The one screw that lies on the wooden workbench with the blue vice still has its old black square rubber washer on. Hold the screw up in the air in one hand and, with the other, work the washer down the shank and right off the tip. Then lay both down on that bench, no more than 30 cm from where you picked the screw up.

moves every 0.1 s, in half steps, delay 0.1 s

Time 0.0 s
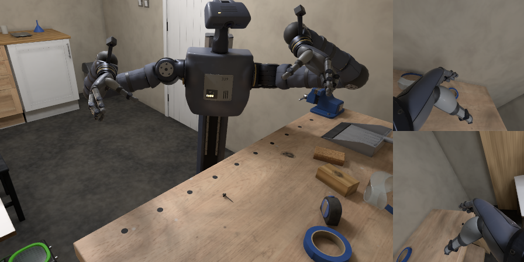C529 R446585435572543446440502420096t515488623i521606624m504606625r487607622l472604602e391614535 L576560430451551429417498556096t515512623i521394624m504394625r487393622l472396602e646575497

hold
Rm500498500
Ri498500500m500481499r500489501l500498501
Ri496500500m500456485r500458494l502476507
Ri495500500m502444462r502436467l506446496
Rm502458456r503448447l507438468
Ri498500500m502482468r502476456l504462454
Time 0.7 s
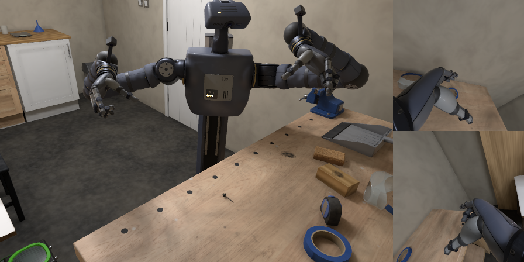C529 R446585436572543446440502420076t515488623i517605624m505553600r488551604l476564606e391614536 L576560430451551429417498556096t515512623i521394624m504394625r487393622l472396602e646575497

Rl502488462
Rm500499494l500500484
Rm500500496r500501495l501500495
Rr500500498 Lm500502500
Rm500500498r500500498 Li498500500m500519499r500511501l500502501
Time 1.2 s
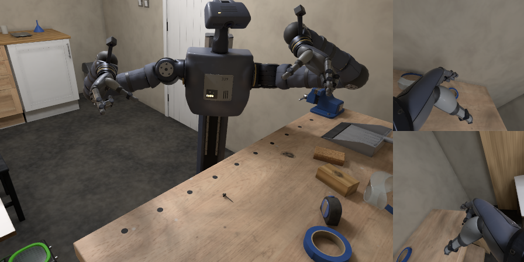C529 R446585435572543446440502420072t515488623i516605624m506544576r490540568l479539561e391614536 L576560430451551429417498556096t515512623i521394624m504394625r487393622l472396602e646575497

Rr500500498l500500499 Li496500500m500544485r500542494l502524507
Rr500500498 Li495500500m502556462r502564467l506554496
Lm502542456r503552448l507562468
Li498500500m502518468r502525456l504538454
Ll502512463
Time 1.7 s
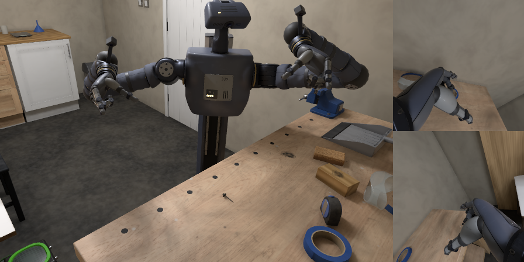C529 R446585435572543446440502420072t515488623i516605624m506544574r490540566l479539559e391614536 L576560430451551429417498556072t515512623i516396624m506455585r490460581l478458587e646575497

Lm500501494r500500495l500499483
Lt500499500i500501500m500500496r500499495l501500494
L496508500500504496500t500491501i500509501
L490520498498510492500t500487501i500512501m500500498
L483534498497516486500t500486499i499515495
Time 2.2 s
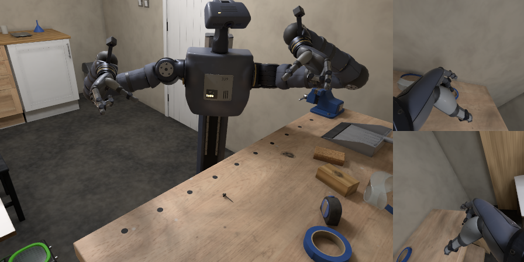C529 R446585435573543446440502420072t515488623i516605624m506544574r490540566l479539559e391614535 L576561430451552430418500558064t515507624i516401625m506456575r490460567l479461560e646576497

L478546498498522479500t500488493i500514489
L476552497496524475500t500487486i501514483
L474554498496526475500t500489485i501511488
L473552501496526475500t501488489i501510494
L475552500497526477500t501488494i501510498
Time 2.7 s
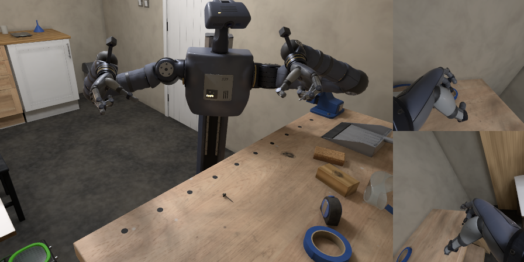C529 R446585435573543446440502420072t515488623i516605624m506544574r490540566l479539559e391614535 L569574430448560439434518573031t516486610i516424608m506456574r490460567l479461559e648582499

L475552500499526476500i500506500e506512508
L474552498499524476500t501497499i501504500
L474550498497524477500i500502500
L474550498497526477500t500501500
L476550497498526474500t500497500
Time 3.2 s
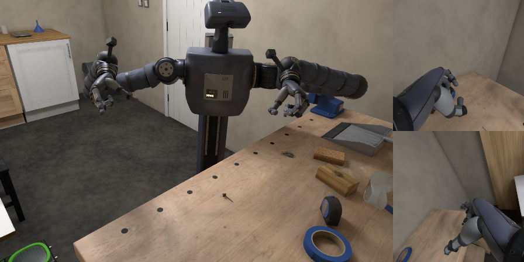C529 R446585435573543446440502420072t515488623i516605624m506544574r490540566l479539559e391614536 L562589430450570450459532585018t517477606i517432608m506456574r490460567l479461559e650586500

L475548495499526476500t500499500i501503499
L472546494499526476500t500495498i501507497m500500498r500500497l500499498
L472546494499526476500t500499499i500502499m501500500r500500499l500499500
L472546494499526476500t500499501i499498501m500500501l500500501e495502491
L474544493499526476500i499496502r500500501
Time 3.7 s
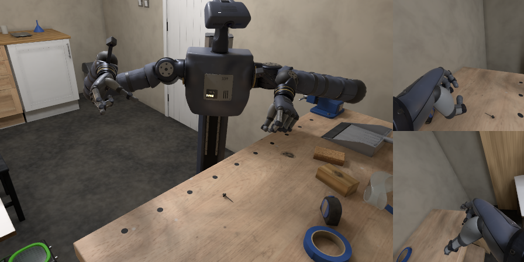C529 R446585435573543446440502420072t515488623i516605624m506544574r490540566l479539559e391614536 L555603429457581460490540591012t517473605i518436606m506457573r490460565l479460559e649590498

L473542492499526476500t500500501
L470544491500526478500i500499500
L470544491500526478500
L472542490497526477500
L473542492499526476500
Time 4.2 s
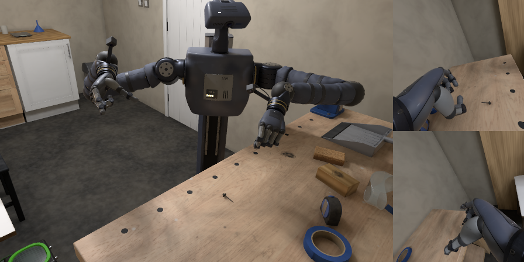C529 R446585435572543446440502420072t515488623i516605624m506544574r490540566l479539559e391614536 L547615427467589469522539589014t517473607i517433608m506457575r490460566l479461560e645591493

L473540492500526478500
L472540490500526478500e476492476
L470542491499528476500e476490476
L471540493499528476500e474492475
L473540492500526478500e471494475
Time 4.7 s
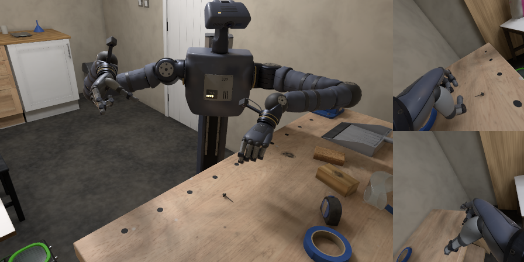C529 R446585435572543446440502420072t515488623i516605624m506544574r490540566l479539559e391614535 L540627424481595474552532579014t517473607i517433608m506457575r490460566l479461560e638590487

L478534493500522482500e473494478
L485526497498516488500
L491514500499508494500
L498504501501504497500
hold
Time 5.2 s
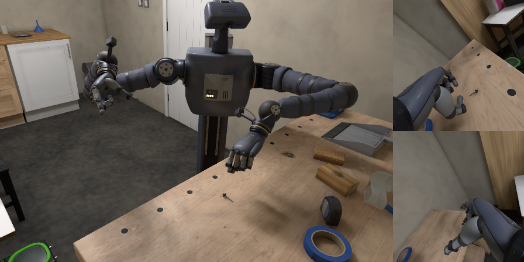C529 R446585435573543446440502420072t515488623i516605624m506544574r490540566l479539559e391614535 L536634423490597476567524570014t517473607i517433608m506457575r490460566l479461560e633589482

hold
L497504499
L490520494507502496500
L479540486518504491500
L472558481524506490500
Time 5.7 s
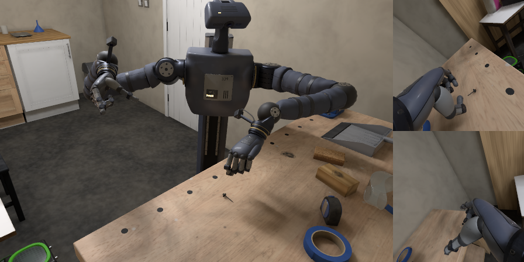C529 R446585436572543446440502420072t515488623i516605624m506544574r490540566l479539559e391614535 L535637423491598480569520570014t517473607i517433608m506457575r490460566l479461560e631589481

L471564479526508489500
L480554483521506489500
L489534492514504493500
L497516499507502496500
L500504500
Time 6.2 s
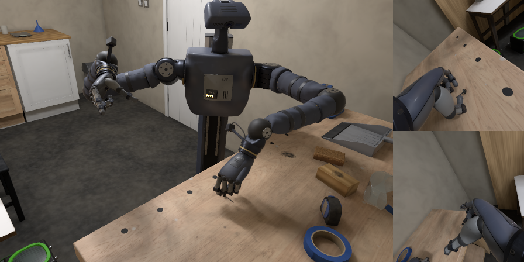C529 R446585435572543446440502420072t515488623i516605624m506544574r490540566l479539559e391614535 L529650419500600500574500568014t517473607i517433608m506457575r490460566l479461560e619592473

hold
hold
L498508501e497494499
L495518503e494502497
L494522501
L496522500
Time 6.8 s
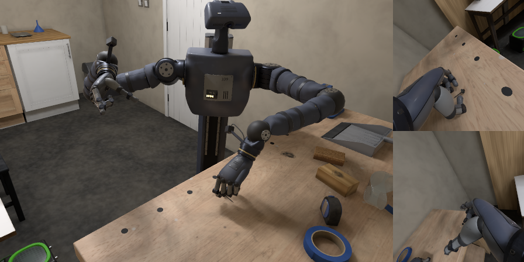C529 R446585435573543446440502420072t515488623i516605624m506544574r490540566l479539559e391614535 L529652420500600500574500568014t517473607i517433608m506457575r490460566l479461560e617592473

L498516501
L498512501
L500508500
hold
hold
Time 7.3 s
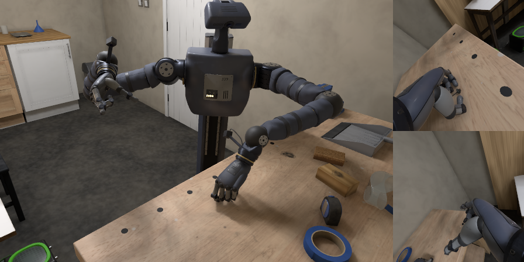C529 R446585435573543446440502420072t515488623i516605624m506544574r490540566l479539559e391614535 L528657420500600500574500568014t517473607i517433607m506457575r490460566l479461560e617594472

L501500502t500495500i500505501
L501496502
hold
Li501506500
Li501506500
Lt501498500i501506499
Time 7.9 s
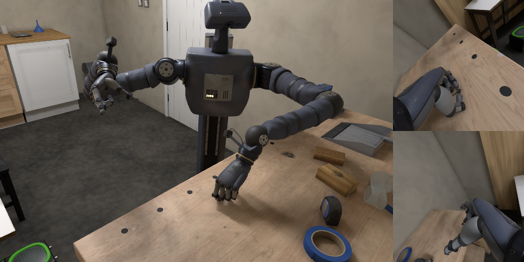C529 R446585435573543446440502420072t515488623i516605624m506544574r490540566l479539559e391614535 L528656420500600500574500568006t517469607i518438609m506457574r490460566l479461560e617594472

Lt501497500i501506500
Lt500496500i500506500
Lt500500499i500502499m500500499
Lt501497497i501504496m500500497r500499498l500500498
Lt501493495i502506494r500500497l501500497
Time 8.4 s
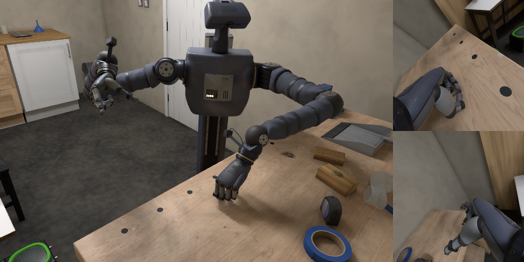C529 R446585435573543446440502420072t515488623i516605624m506544574r490540566l479539559e391614535 L528656420500600500574500568002t517467607i518444610m506457574r490460566l479461560e617594472

Li501506496m500500497
Lt500493497i501508496m500500497r500500497l501499497
Lm500500497r500500497
Lm500500497l500500498
Lm500500497r500500497l500500498
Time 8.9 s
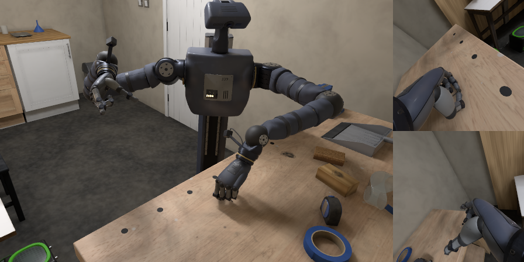C529 R446585435573543446440502420072t515488623i516605624m506544574r490540566l479539559e391614535 L528656420500600500574500568001t518466606i518444608m506456569r490460562l479460556e617594472

R503500501t500504501i500496501
R516498496494496501500t500512501i500489501 L500496500m500500497r500499497l500499498
R533498490488492502500t500511501i500489501 L501490502
R550496483480488501500t500512499i500486495 L499480503m500500497r500499498l500499498
R563492478474484502500t500510494i500487488 L498472505499500503500
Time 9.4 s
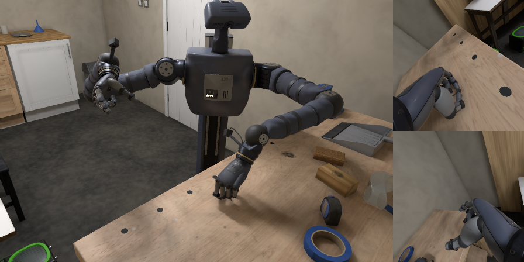C529 R450585434574541447442498419057t515498624i516595625m506544574r490540566l479539559e392615534 L528655420500600500574500568001t518466606i518444608m506456565r490459558l478459553e617594472

R568490475472484503500t500512487i500486483 L500466509495500512500
R568488475472484503500t501511484i501490487 L500462513490502523500m500498499r500499499l500499499
R568488475473484501500t501510488i501490494 L501462515485502528500
R567488476473484501500t501513494i501490499 L500464518484504531500e543510527
R562490476471484501500i501488500 L498464517484506531500r499498499
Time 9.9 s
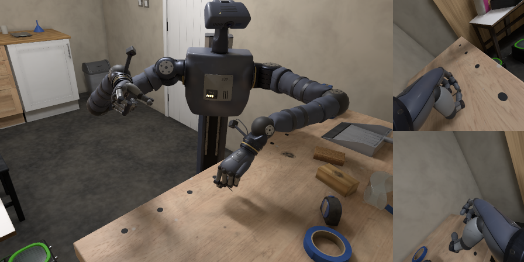C529 R468582428581530449455476414029t516515609i516575608m506544574r490540566l479539559e400626521 L528646422486599492573516567002t518466606i518444608m506455563r490458556l478458551e625594476

R560492477471486501500t501511499i501495500 L498462514484506531500
R559496478473486501500i501495500 L500460513484506531500
R559494478471486501500 L502458512483506532500
R555496480471486501500t500498500i500499500 L501456511484506531500
R552500482472486503500t500500498i501493497m500500499r500501499l500501499 L502456508484508529500
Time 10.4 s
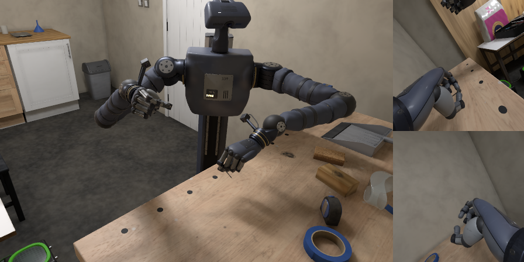C529 R485579422587519455468453418010t518529607i518564608m506543574r490540566l479539559e410634510 L526635426458588479567546558002t518466606i518444608m506455563r490457556l478458551e635599484

R550502483471486501500t500500499i500499500m501500500r500501500l500501500 L502454504484510529500
R551504485471484501500t500504498i500495498r500500499 L503452501484510531500
R547504487471484501500t501510497i501492497m500500497r500500497l501500498 L504450498484510531500
R545506487473486501500t500501501i500502501m499500501r500499500l501499501 L505448497484510529500
R541508488473488501500t500499502r500500501 L506448495484510529500
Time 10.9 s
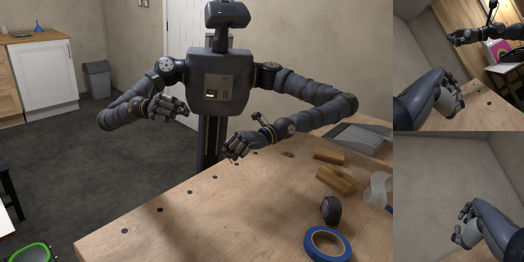C529 R499580417593510464481431430004t518532604i519558606m507543573r490540565l478540559e413632503 L526621426433569472555571544002t518466606i518444608m506455563r490457556l478458551e641600489

R539508489472488503500m500500502 L507448492486512530500
R537508489472486503500 L506448490486512530500
R537510492471486501500 L506446490486512530500
R535510493471486501500 L506448490486514530500
R536510495472486503500 L505448488485514528500
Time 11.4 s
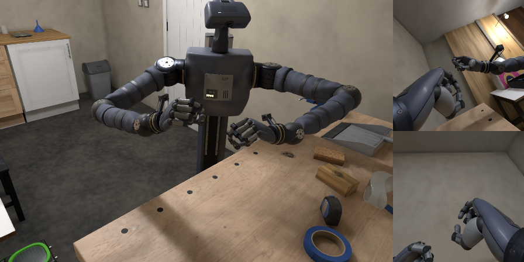C529 R510582415596504474490415449007t518531606i518563608m506543574r490540566l479539560e414618494 L527605424415544472537589528002t518466606i518444608m506455563r490457556l478458551e640594488

R533508494472486503500 L504450486486514530500
R531510495472486503500 L503452489489514531500
R529508496472486503500 L503454492488514529500
R530506498472488503500 L503458492488514529500
R529506499472488503500e540478465 L502468495491510523500
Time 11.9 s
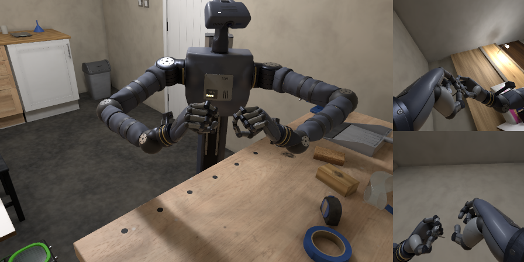C529 R519584414599501486498404472007t518531606i518563608m506543574r490540566l479539560e423614485 L528590422403516481514598512002t518466606i518444608m506455563r490457556l478458551e635596483

R526504498472486503500e542468464 L502480499494506514500
R520500499479490502500e533474473 L501490502497504508500
R513500500485494501500e523482483
hold
hold
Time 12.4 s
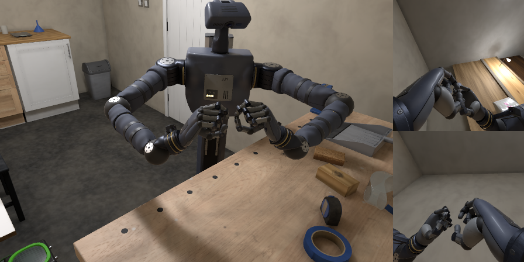C529 R525585414600502496501400494007t518531606i518563608m506543574r490540566l479539560e432608478 L528585421401503487502600507002t518466606i518444608m506455563r490457556l478458551e631598481

hold
hold
R513500500
R527500499 L500500500500502500500
R530500500 L500500500500504500500
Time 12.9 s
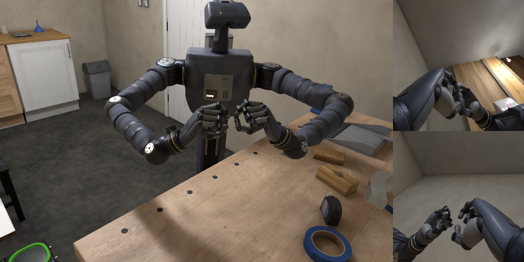C529 R526585413600502496501400495007t518531606i518563608m506543574r490540566l479539560e433608477 L528585421401503486502600507002t518466606i518444608m506455563r490457556l478458551e631598481

R524500499
R515500499 L498500501500502500500
R509500500 L498500501500504500500
R504500500
hold
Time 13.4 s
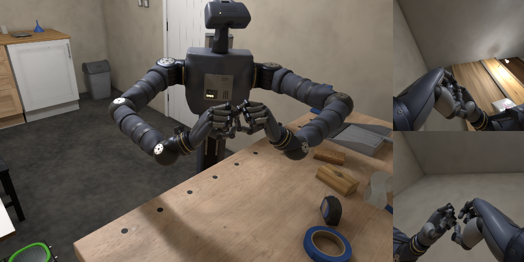C529 R532585413600502496501400495007t518531606i518563608m506543574r490540566l479539560e437609476 L528585421401503490502600507002t518466606i518444608m506455563r490457556l478458551e630598480

hold
hold
Rt500505500i500495500
hold
Ri500495500
Ri501495500
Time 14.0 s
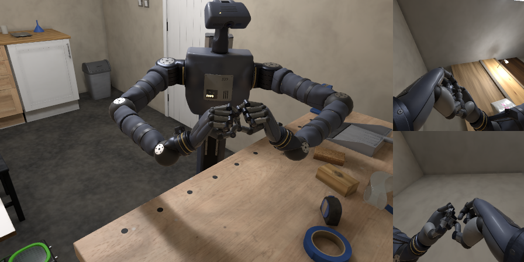C529 R532585413600502496501400495001t518535606i518559608m506543574r490540566l479539560e437609475 L528585421401503490502600507002t518466606i518444608m506455563r490457556l478458551e630598480

Rt500501500i501495500
Rt500501500i501494500 Lt500494498i502509495
Rt500502500i500495499
Rt500503500
Rt500499499i500499499
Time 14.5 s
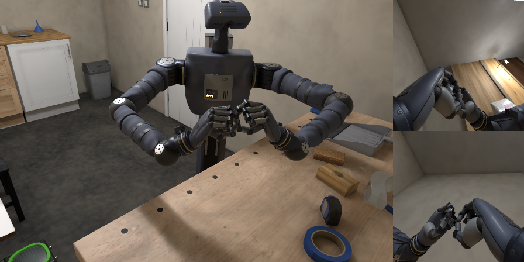C529 R532585413600502496501400495000t518537607i519552608m506543574r490540566l479539560e437609475 L528585421401503490502600507002t517466607i519444608m506454563r490457556l478458551e630598480

Rt500502498i501497498m500500499r500500499l500501499 L500498500
Rt500504497i501494497m500500497r500500497l500500497
Rt501507497i501493496l501500497
Rt501506497m500500497r500500497l501500497
Rt501504499i501496498m500500497r500500497l501501497 L499500498
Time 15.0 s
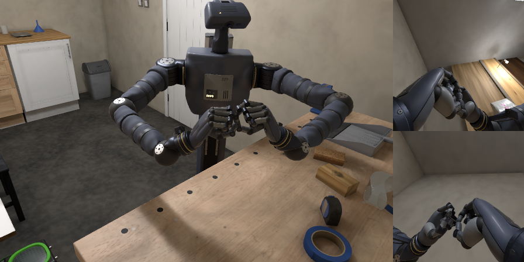C529 R532585413600502496501400495000t517538605i519551608m506543571r490540563l479539557e437609475 L528585421401503490502600507002t517466607i519444608m506454563r490457556l478458551e630598480

Rt501503499m500500497 L500500496
Rm500500497r500501498l500501498 L500500491
Rm500501498 L499500489
L500500487
Rt501505498i501495497m500501499r500501498 L501500484
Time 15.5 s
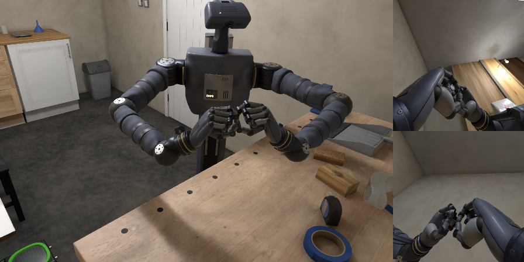C529 R532585413600502496501400495000t518538606i520551608m507544567r490541560l479540554e437609475 L528585419401503490502600507002t517466607i519444608m506454563r490457556l478458551e629598479

Rm500500498l500501499 L499502485
Rt501507497i501494496m500500498r500501498l500501498 L498502488
L498500492
Ri500493496m500501498r499501498
hold
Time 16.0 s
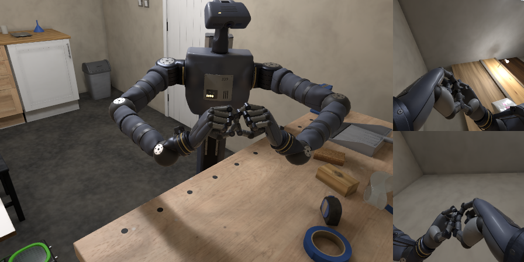C529 R532585413600502496501400494000t518539606i522551608m507544565r490542558l479541552e437609475 L528586416401503490502600507002t517467607i520445608m506454563r490457556l478458551e627598478

Lt501493496
L500498496i501507496
R500500500500500500500m500500499r500501499l500500499
hold
hold
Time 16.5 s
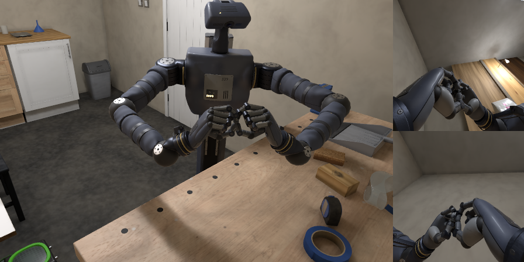C529 R531585412600501496501400493000t518539607i523550608m507545563r490543557l478541552e437609475 L528586416401503490502600507002t517467607i520445608m506454563r490457556l478458551e627598478

Lt502493496
R500500500500500500500
hold
hold
hold
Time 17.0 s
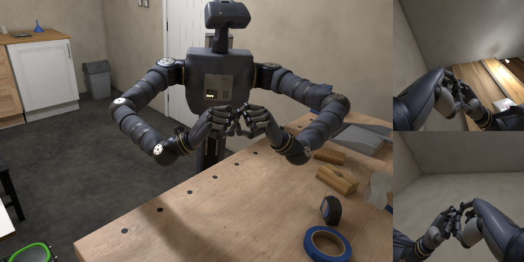C529 R531585412600501496501400493000t518539607i523550608m507545563r490543556l478541551e437609475 L528585416401503490502600507002t518466607i520445608m506454563r490457556l478458551e627598478

hold
R500500500
Rt501507496i498493495
L500500500
hold
Rt501504498i499495497
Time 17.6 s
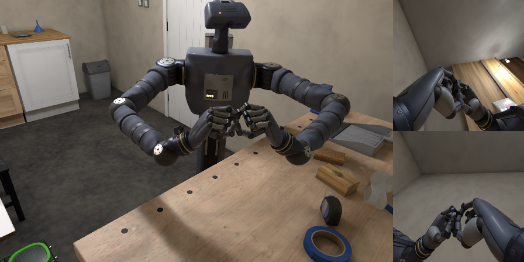C529 R532585412600501496501400493000t518539606i521550608m507545563r490543556l478541551e437609475 L528585416401503490502600507002t518466607i520444608m506454563r490457556l478458551e627598478

Rt500501500i500499500
Rt500499500i501501500
Rt501497500i502502500
Rt501496500i502504500
Rt500493500i501510500m500499502r500499502l500499501
